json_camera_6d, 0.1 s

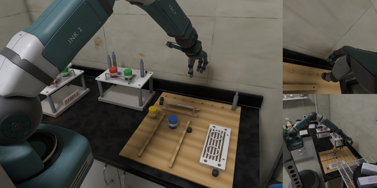R 243 -98 888, 4 77 64, 77 -43 46, 42, tips 15 18 124, 24 75 126, 6 76 125. Base. Camera 601, -6 -84 -53
{"arm": {"position": [0.243, -0.098, 0.888], "rotation": [-0.632, -0.474, 0.613, 0.774, -0.430, 0.465], "gripper": 0.042, "thumb": [0.015, 0.018, 0.124], "index": [0.024, 0.075, 0.126], "middle": [0.006, 0.076, 0.125]}, "base": [0.000, 0.000, 0.000]}

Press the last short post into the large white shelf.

{"arm": {"position": [0.299, -0.078, 0.880], "rotation": [-0.562, -0.515, 0.647, 0.825, -0.399, 0.399], "gripper": 0.042, "thumb": [0.015, 0.018, 0.124], "index": [0.024, 0.076, 0.126], "middle": [0.006, 0.076, 0.125]}, "base": [0.000, 0.000, 0.000]}
